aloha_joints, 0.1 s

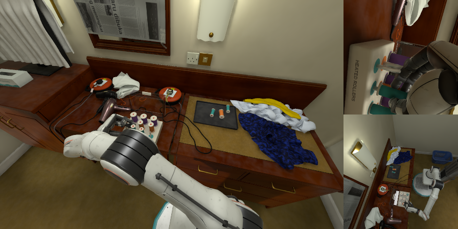R joints -78 51 78 142 -99 -91, 422 512 102, 44 -76 -48, 87 48 4, 16, tips 22 47 176, 34 84 178, 9 85 177, -14 61 79, -31 60 72. Torso joints 434. Base. Head 13 48. Camera 17 177 747, 65 14 -74, 22 -98 0
[-1.358, 0.883, 1.354, 2.473, -1.735, -1.593, 0.12, 0.022, 0.047, 0.176, 0.034, 0.084, 0.178, 0.009, 0.085, 0.177, -0.014, 0.061, 0.079, -0.031, 0.060, 0.072, 0.434, 0.000, 0.000, 0.000, 0.221, 0.836]

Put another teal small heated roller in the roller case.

[-1.333, 0.802, 1.435, 2.460, -1.586, -1.590, 0.01, 0.022, 0.057, 0.174, 0.033, 0.079, 0.177, 0.009, 0.082, 0.176, -0.015, 0.062, 0.079, -0.031, 0.059, 0.073, 0.434, 0.000, 0.000, 0.000, 0.220, 0.836]
